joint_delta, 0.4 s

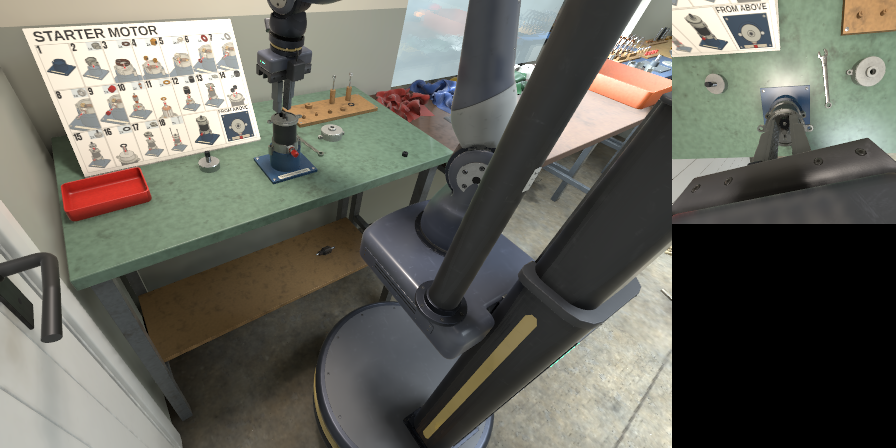R joints -29 24 87 -2 62 14, 460 213 1007, 12 3 -99, 26 -96 0, 18. Torso joints 481. Base. Camera -227 519 1353, 59 -43 -69, -51 -85 9

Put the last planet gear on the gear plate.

R526461504507538495500 B500500500
